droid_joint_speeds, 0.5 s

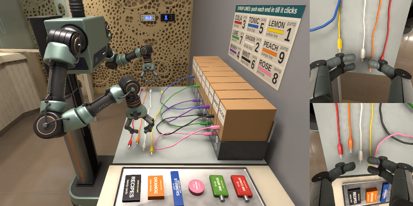R joints -12 37 134 37 -105 21, 357 -306 83, 14 3 -99, 99 8 14, 24, tips 0 -21 129, 12 20 131, -12 20 131. L joints -8 37 129 43 -107 25, 367 304 84, 8 -9 -99, -100 0 -8, 24, tips 0 22 129, 12 -20 131, -12 -20 130. Torso joints 722. Base. Camera 449 -968 592, -4 88 -47, 100 3 -3

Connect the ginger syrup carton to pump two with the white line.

[-0.04, -0.08, -0.01, -0.11, 0.02, -0.09, 0.81, 0.000, 0.000, 0.000, 0.000, 0.000, 0.000, 0.000, 0.000, 0.000, -0.02, -0.07, -0.03, -0.09, 0.00, -0.06, 0.80, 0.000, 0.000, 0.000, 0.000, 0.000, 0.000, 0.000, 0.000, 0.000, 0.000, 0.000, 0.000, 0.000]
